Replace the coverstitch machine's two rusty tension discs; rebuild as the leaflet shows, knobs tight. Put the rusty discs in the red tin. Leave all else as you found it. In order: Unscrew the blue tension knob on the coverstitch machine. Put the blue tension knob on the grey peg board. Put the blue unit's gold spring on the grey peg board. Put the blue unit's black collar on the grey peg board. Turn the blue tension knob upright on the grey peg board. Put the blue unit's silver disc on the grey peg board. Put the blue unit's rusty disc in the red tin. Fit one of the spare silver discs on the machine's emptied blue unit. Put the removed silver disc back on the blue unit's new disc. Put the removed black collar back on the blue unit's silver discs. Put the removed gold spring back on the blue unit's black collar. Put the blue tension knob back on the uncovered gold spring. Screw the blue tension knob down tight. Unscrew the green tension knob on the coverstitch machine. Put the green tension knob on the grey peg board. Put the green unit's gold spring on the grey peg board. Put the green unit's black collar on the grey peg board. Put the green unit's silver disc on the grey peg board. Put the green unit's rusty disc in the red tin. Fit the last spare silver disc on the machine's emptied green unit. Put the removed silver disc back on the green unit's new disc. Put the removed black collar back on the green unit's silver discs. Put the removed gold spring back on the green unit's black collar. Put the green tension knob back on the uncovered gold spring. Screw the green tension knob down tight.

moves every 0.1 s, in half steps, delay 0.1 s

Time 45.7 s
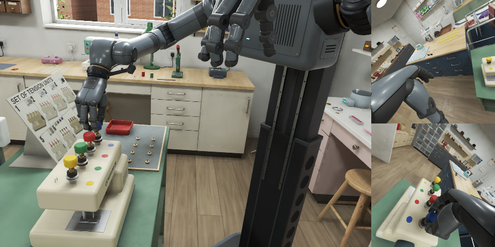C524 R442588438499600501499501400021t517526623i525564625m506563625r487541559e480531541 L523515347500600500577500563096t517513622i529394623m506393625r482393621e620513358

R501498506501396498500
R501498506501392498500r500501499
R501498506501388498500
R501498506501386498500t500513497r500501499
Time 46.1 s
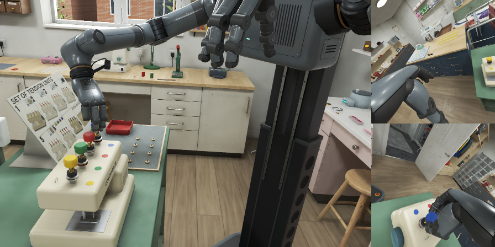C524 R442587438499600499570500429021t517526623i525564625m506563625r487542557e473528525 L523515347500600500577500563096t517513622i529394623m506393625r482393621e620513358

R501498506503394500500t500506499i500496499m500495498 L500498503
R501498506503410500500t501500500i500501500m500499500r500499501
R499498504503440500500t501499500m500501500r500499501
R499498504503472500500t501499500i500502500m500502500
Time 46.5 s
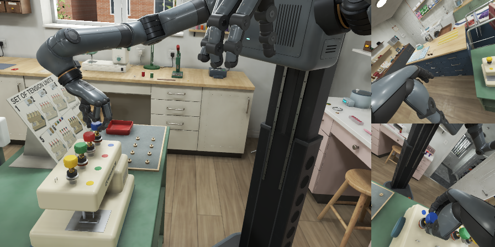C524 R442587438501600499599499486024t517524624i525566625m506564625r487542558e471525505 L523515347500600500577500563096t517513622i529394623m506393625r482393621e620513358

R500498503502516501500t500498500i500502500m500502500
R500500503500556500500t500497500i500503500m500503500
R502500501500586500500t500495500i501506500m500509499r500499504 L502498501
R500498500500602500500t500498500m500509499r500499505
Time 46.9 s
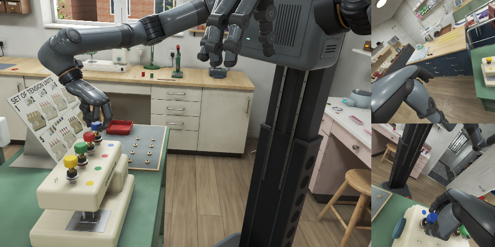C524 R442587439500600500589500455031t517521623i526569625m506569625r487541558e472527514 L523515347500600500578500563096t517513622i529394623m506393625r482393621e620513358

R500498497498612499500m500506499r500499506e519512613
R500498497497614500500t500501500m500501500r500500505 L502500501
R501496498497610500500m500498500r500500504
R504498498497606500500e538522575
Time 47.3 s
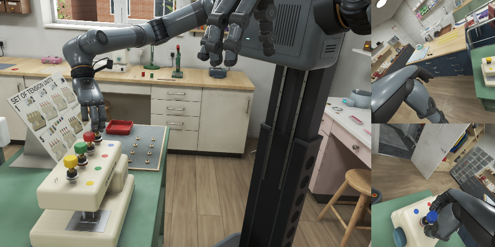C524 R441588439500600502529502404036t517520623i526572625m506574625r487540565e477529536 L523515348500600500578500563096t517513622i529394623m506393625r482393621e620513358

R502498497496604499500e547542552
R503498495496604499500
R502496494497604500500
R501498496497608500500
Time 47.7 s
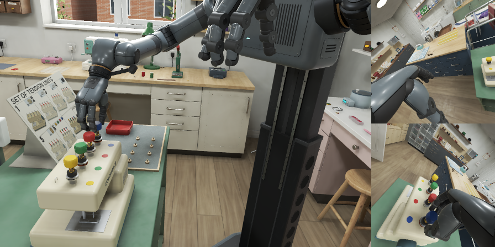C524 R442588439501600501454502411035t517521623i526572625m506573625r487540566e486539543 L523515348500600500577500563096t517513622i529394623m506393625r482393621e620513358

R500498497499610502500
R500500497499612502500
R500500497499614502500
R500498497499614502500
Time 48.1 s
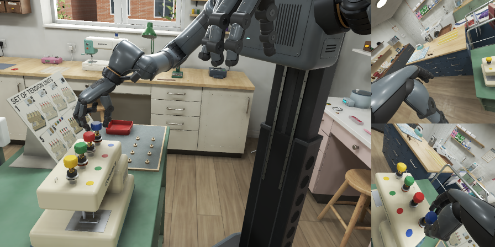C524 R441587438501600500404501473035t517521623i526572625m506573625r487540566e494553530 L523515348500600500577500563096t517513622i529394623m506393625r482393621e620513358

R500498497502610501500t500504500i500496500m500496500
R502500497502598501500t500505500i500495500m500495500
R502498497502576501500i500495500m500495500
R501498498502542501500t500499500i500495500m500495500
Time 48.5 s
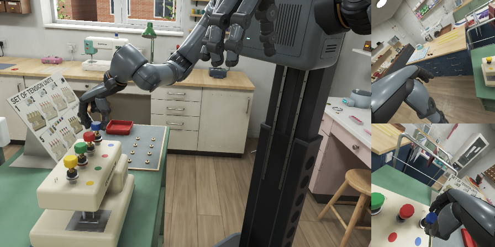C524 R441587438501600500411501545027t517524624i525567625m506568625r487540566e498558510 L523515347500600500577500563096t517513622i529394623m506393625r482393621e620513358

Ri500495500m500495500
Ri500497500m500495500
R500500503i500500499m500495500
R502500501500490500500t500504499i500497499m500499499e492498514
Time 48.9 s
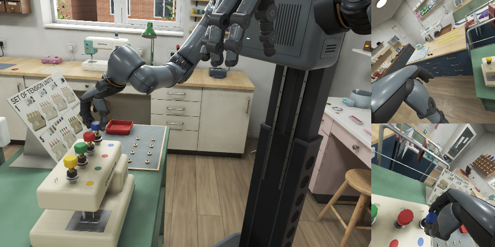C524 R441587438500600500412500547026t517522624i525565625m506563625r487540566e499557508 L523515348500600500577500563096t517513622i529394623m506393625r482393621e620513358

R501500498500458500500t501510498i500495498m500497498r500500498e488496548
R501498498500426500500t501512498i499493499m500497498r500500497
R502498501499404502500m500495498
R502498501497394500500t501512498i499493499r500500497e479470607
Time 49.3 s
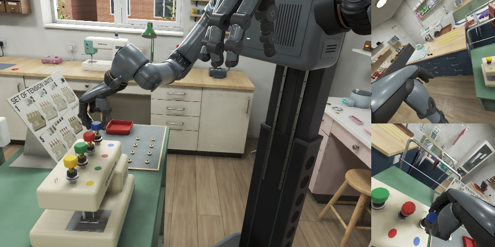C524 R441587438500600500400500501022t517525623i525565625m506563624r487540564e496556522 L523515347500600500578500563096t517513622i529394623m506393625r482393621e620513358

R502498501498390499500t501513497i499492498m500494498r500500497
R502498501500388500500t500514496i499491497
R502496501500386500500t500513497i499490497r500500497
R502496501498388499500
